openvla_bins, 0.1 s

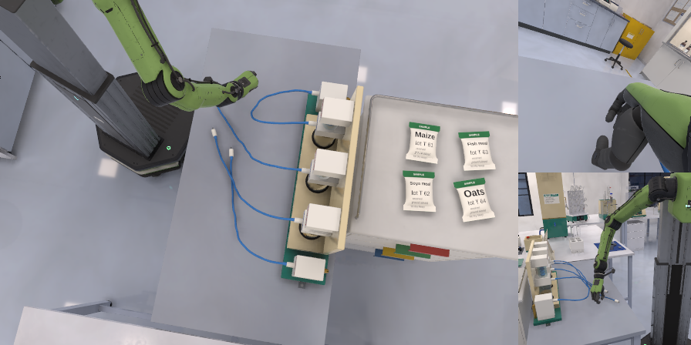R -54 -310 1595, -4 10 99, 71 -69 9, 14, tips 17 26 107, 17 67 107, 6 43 74, -10 40 66. Base. Camera 1533, -1 -22 -97

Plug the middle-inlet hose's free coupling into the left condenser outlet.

117 134 125 136 118 136 38 128 128 128 128 128 128 128 128 128 128 128 128 128 128 128
